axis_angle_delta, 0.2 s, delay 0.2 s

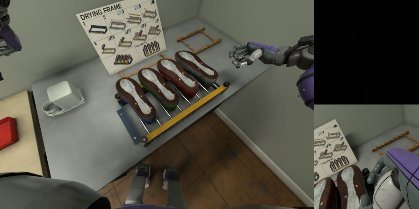R 544 -261 192, -13 81 -57, 99 12 -5, 13, tips 17 27 107, 17 67 108, 6 44 74, -10 40 66. L 426 642 259, -44 86 -26, -36 9 93, 0, tips 16 -38 124, 22 -53 125, 4 -52 125, -12 -51 121. Base. Head 6 63. Camera 132 6 536, 45 5 -89, 10 -100 0

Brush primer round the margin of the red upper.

right position: 0.0 0.0 0.0; thumb: 0.0 0.0 0.0; index: 0.0 0.0 0.0; middle: 0.0 0.0 0.0; ring: 0.0 0.0 0.0
left position: 5.2 -5.0 0.5; rotation: -0.16 0.11 -0.98 18.1; thumb: 0.0 -3.4 -1.8; index: -0.4 2.3 -1.3; middle: 0.0 0.7 -0.3; ring: 0.1 0.5 -0.2
head: 0.0 -0.1
